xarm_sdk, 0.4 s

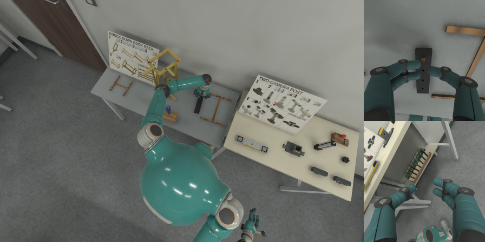R 120 -468 74, 81 -6 -58, -46 -69 -56, 34, tips 0 -26 145, 12 25 146, -12 25 146. L 551 268 51, -3 0 -100, 37 -93 -1, 12, tips 0 16 130, 12 -14 131, -12 -14 130. Base. Camera -40 -12 1295, 26 20 -94, 64 -77 1
right.set_servo_cartesian([120.1, -468.5, 74.4, -136.0, -36.2, -63.1])
right.set_gripper_position(227)
right.move_thumb(0.0, -25.5, 144.9)
right.move_index(11.5, 25.3, 146.5)
right.move_middle(-11.5, 25.1, 146.5)
left.set_servo_cartesian([551.0, 268.1, 51.2, -179.2, 1.3, 21.9])
left.set_gripper_position(84)
left.move_thumb(0.0, 15.6, 129.9)
left.move_index(11.5, -14.2, 131.1)
left.move_middle(-11.5, -13.7, 130.4)
base.move(0.0, 0.0, 0.0)

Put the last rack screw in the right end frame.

right.set_servo_cartesian([120.0, -468.5, 74.4, -136.0, -36.2, -63.2])
right.set_gripper_position(228)
right.move_thumb(0.0, -25.7, 145.0)
right.move_index(11.5, 25.4, 146.4)
right.move_middle(-11.5, 24.3, 146.6)
left.set_servo_cartesian([552.1, 268.7, 34.5, -179.5, 1.0, 21.8])
left.set_gripper_position(81)
left.move_thumb(0.0, 15.8, 129.9)
left.move_index(11.5, -14.3, 131.0)
left.move_middle(-11.5, -13.9, 130.4)
base.move(-0.1, 0.0, 0.0)
